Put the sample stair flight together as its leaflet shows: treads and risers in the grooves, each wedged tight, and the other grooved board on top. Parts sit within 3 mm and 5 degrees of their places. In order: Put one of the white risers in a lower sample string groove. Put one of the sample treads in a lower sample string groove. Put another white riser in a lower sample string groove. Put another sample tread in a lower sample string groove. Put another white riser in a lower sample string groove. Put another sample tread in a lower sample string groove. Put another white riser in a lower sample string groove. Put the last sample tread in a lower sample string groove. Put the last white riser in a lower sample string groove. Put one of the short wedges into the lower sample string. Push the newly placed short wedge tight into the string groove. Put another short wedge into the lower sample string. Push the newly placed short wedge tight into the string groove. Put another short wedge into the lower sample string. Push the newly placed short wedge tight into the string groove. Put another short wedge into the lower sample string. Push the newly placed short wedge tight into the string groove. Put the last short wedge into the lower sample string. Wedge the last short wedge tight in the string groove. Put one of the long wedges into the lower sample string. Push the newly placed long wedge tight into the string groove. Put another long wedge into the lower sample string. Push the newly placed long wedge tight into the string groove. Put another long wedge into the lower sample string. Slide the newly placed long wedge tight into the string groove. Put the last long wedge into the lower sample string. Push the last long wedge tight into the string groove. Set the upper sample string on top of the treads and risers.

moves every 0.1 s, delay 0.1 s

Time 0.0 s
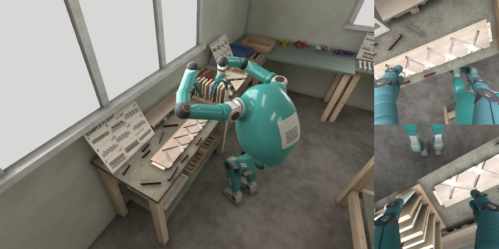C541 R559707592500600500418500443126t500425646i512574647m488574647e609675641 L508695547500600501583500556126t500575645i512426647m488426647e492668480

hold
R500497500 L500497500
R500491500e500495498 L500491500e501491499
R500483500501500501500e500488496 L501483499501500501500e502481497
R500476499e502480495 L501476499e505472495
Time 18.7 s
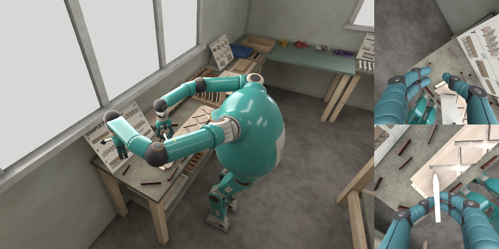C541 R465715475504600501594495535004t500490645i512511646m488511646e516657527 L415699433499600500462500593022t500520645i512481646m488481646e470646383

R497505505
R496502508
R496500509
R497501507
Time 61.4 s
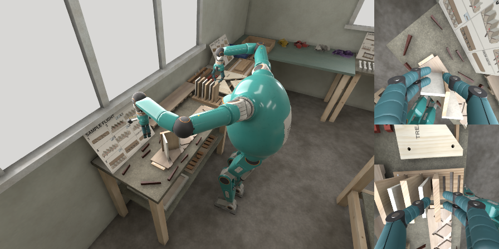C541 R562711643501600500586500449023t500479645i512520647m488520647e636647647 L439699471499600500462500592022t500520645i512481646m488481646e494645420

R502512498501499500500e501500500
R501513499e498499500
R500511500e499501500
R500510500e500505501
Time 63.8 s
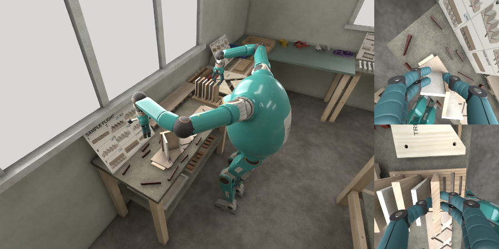C541 R562715641501600501586500449009t500486645i512512646m488512646e636647647 L439699471499600500462499592022t500520645i512481646m488481646e494645420

R495480477498500498500
R486487465499500498500
R480496457499500498500
R477500453
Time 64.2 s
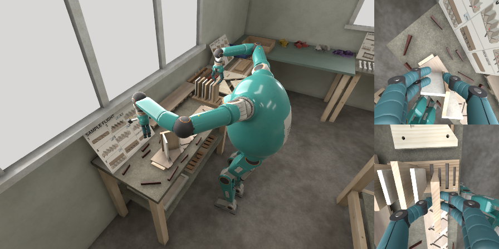C541 R557709627504600499586496449009t500486645i512512647m488512646e626650649 L439699471499600500462500592022t500520645i512481646m488481646e494646420

R476500452499502499500e457511501
R476499451499505500500e454509498
R477499452499507500500e454510495
R478500452499510500500e453510491
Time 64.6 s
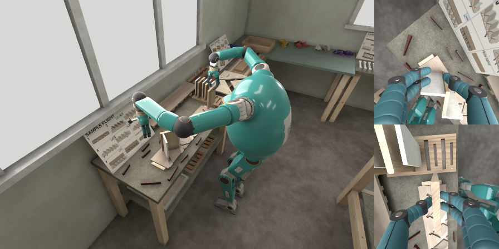C541 R548709608505600499584495445009t500486645i512512647m488512646e611654648 L439699471499600500462500592022t500520645i512481646m488481646e494645420

R477499452499511500500e452508487
R477500452499511500500e452507484
R477500452499512501500
R477499451499512501500
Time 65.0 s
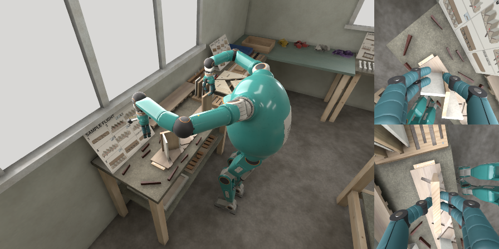C541 R536709584504600497572495430009t500486645i512512646m488512646e584658640 L439700471500600500462500592022t500520645i512481646m488481646e494646421

R477499452499512501500
R477500452500512501500
R478500452500511501500
R478500452499511501500
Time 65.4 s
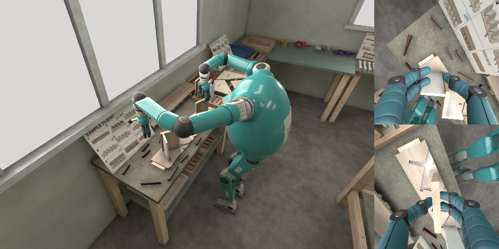C541 R526710563503600497558496419009t500486645i512512646m488512646e565660627 L439699471499600500462500592022t500520645i512481646m488481646e494645421

R477499452499512501500
R477499452499512501500
R477500452500511501500
R474501455500510501500
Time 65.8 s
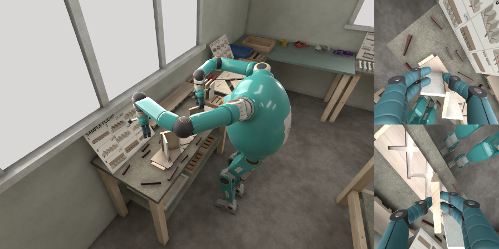C541 R516710541501600496543496410009t500486645i512512646m488512646e550659609 L439699471499600500462500592022t500520645i512481646m488481646e494645421

R472502459499509501500e479495457
R472505471
R476506485500502501500
R486503494
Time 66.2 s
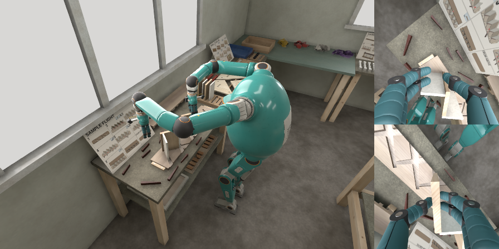C541 R505712528501600496535496406009t500486645i512512647m488512646e544658595 L439699471499600500462500592022t500520645i512481646m488481646e494645420

R495500499
hold
hold
hold
